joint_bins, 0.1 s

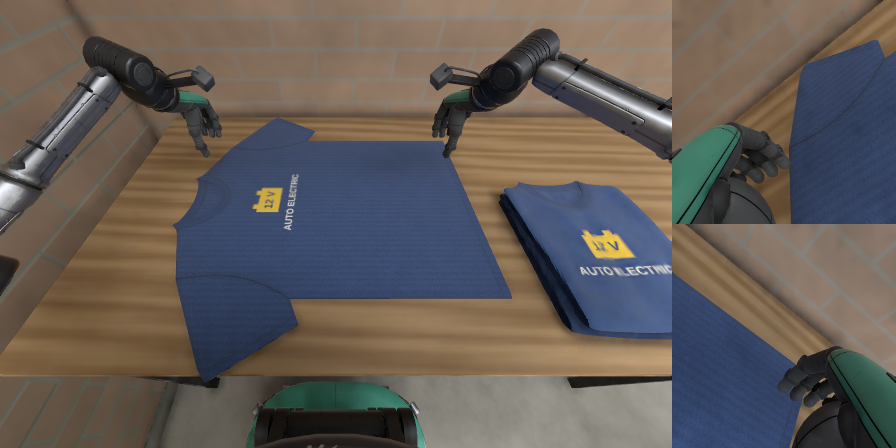R joints 87 51 -73 89 59 -67 40, 649 -245 119, -1 0 -100, 100 0 -1, 60, tips 15 9 125, 21 84 126, 4 84 125, -12 85 122, -27 87 109. L joints 66 45 -40 84 47 -75 24, 660 292 111, -1 0 -100, -100 0 1, 60, tips 15 -10 124, 21 -84 126, 4 -84 125, -12 -85 122, -27 -87 109. Torso joints 191. Base. Head 0 42. Camera 164 0 448, 60 0 -80, 0 -100 0

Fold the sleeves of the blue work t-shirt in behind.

126 123 128 114 129 135 120 160 128 128 128 128 128 128 128 128 128 128 128 128 128 128 128 129 123 126 117 126 134 124 159 128 128 128 128 128 128 128 128 128 128 128 128 128 128 128 128 128 128 128 128 128
